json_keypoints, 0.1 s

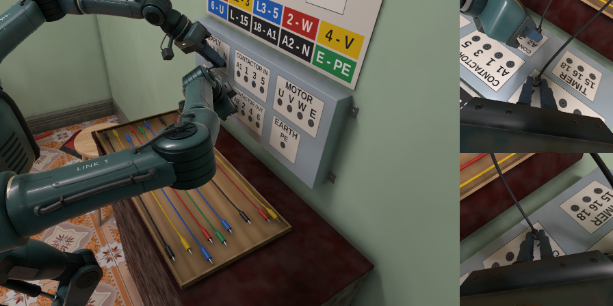R 657 37 994, 68 32 -66, 1 90 44, 13. L 657 116 1100, 67 -34 -66, 1 89 -45, 16. Base. Camera 190 -631 1465, 45 64 -62, 84 -54 5
{"right": {"points": [575.8, -1.7, 1072.6, 657.3, 22.1, 986.2, 657.5, 51.7, 1000.8]}, "left": {"points": [575.9, 156.2, 1178.6, 656.7, 131.9, 1091.5, 656.5, 99.9, 1107.6]}, "base": [0.0, 0.0, 0.000]}

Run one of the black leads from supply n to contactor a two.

{"right": {"points": [575.5, -2.5, 1072.8, 656.9, 15.7, 983.5, 657.1, 56.7, 1003.8]}, "left": {"points": [575.6, 156.3, 1179.0, 656.5, 136.4, 1089.7, 656.2, 95.5, 1110.2]}, "base": [0.1, 0.0, 0.000]}
